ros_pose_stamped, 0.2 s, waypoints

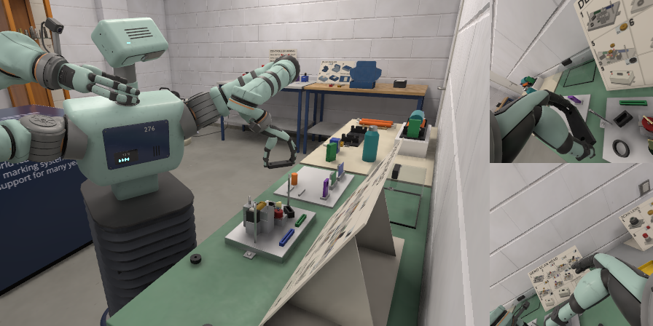R 400 -76 399, 3 95 -30, 98 -8 -16, 81, tips 13 -10 103, 18 89 104, 3 90 105. L 398 308 159, 0 0 -100, -27 -96 0, 68, tips 13 0 105, 18 -80 106, 4 -80 105. Base. Camera 1022 -229 469, -78 52 -36, 56 83 -2
right_pose: {position: {x: 0.4001, y: -0.0758, z: 0.3988}, orientation: {x: -0.623, y: -0.512, z: -0.389, w: 0.446}}
right_gripper: {position: 0.0806}
right_thumb: {thumb_x: 0.0126, thumb_y: -0.0103, thumb_z: 0.1033}
right_index: {index_x: 0.0178, index_y: 0.0890, index_z: 0.1043}
right_middle: {middle_x: 0.0034, middle_y: 0.0896, middle_z: 0.1053}
left_pose: {position: {x: 0.3982, y: 0.3079, z: 0.1592}, orientation: {x: 0.990, y: -0.138, z: 0.000, w: 0.001}}
left_gripper: {position: 0.0676}
left_thumb: {thumb_x: 0.0131, thumb_y: 0.0003, thumb_z: 0.1045}
left_index: {index_x: 0.0179, index_y: -0.0796, index_z: 0.1056}
left_middle: {middle_x: 0.0037, middle_y: -0.0801, middle_z: 0.1052}
base: {forward: 0.0000, left: 0.0000, turn_left: 0.000}

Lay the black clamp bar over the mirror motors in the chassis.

right_pose: {position: {x: 0.4001, y: -0.0755, z: 0.3988}, orientation: {x: -0.623, y: -0.512, z: -0.389, w: 0.446}}
left_pose: {position: {x: 0.4056, y: 0.2919, z: 0.1607}, orientation: {x: 0.981, y: -0.193, z: 0.001, w: 0.002}}
left_gripper: {position: 0.0531}
left_thumb: {thumb_x: 0.0136, thumb_y: -0.0119, thumb_z: 0.1052}
left_index: {index_x: 0.0178, index_y: -0.0734, index_z: 0.1063}
left_middle: {middle_x: 0.0037, middle_y: -0.0764, middle_z: 0.1050}
